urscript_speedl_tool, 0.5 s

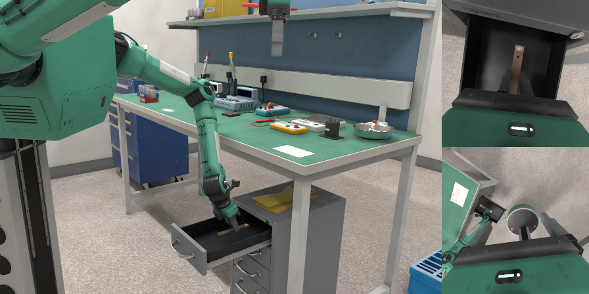R 130 18 863, 0 100 0, -18 0 -98, 110. L 53 680 1254, 36 90 24, 57 -1 -82, 19. Camera 1256, 0 28 96, 100 0 0

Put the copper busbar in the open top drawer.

speedl(in_tool([0.000, 0.000, 0.000, 0.00, 0.00, 0.00]), a=5) # right
rq_move(0) # right
speedl(in_tool([-0.008, 0.000, 0.027, 0.00, 0.00, 0.00]), a=5) # left
rq_move(255) # left
